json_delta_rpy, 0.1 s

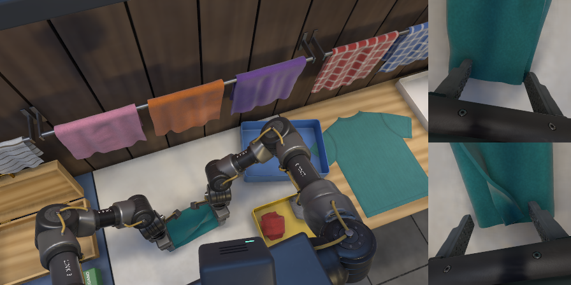R 349 -99 36, -10 9 -99, 99 6 -10, 79. L 338 107 32, -10 -9 -99, -99 -6 11, 76. Camera 111 17 1284, 38 -17 -91, -39 -92 0

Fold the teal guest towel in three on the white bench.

{"right": {"position": {"x": -1.5, "y": 1.0, "z": 1.8}, "rotation": {"roll": 0.1, "pitch": -0.5, "yaw": 0.0}, "grip": 0.61}}
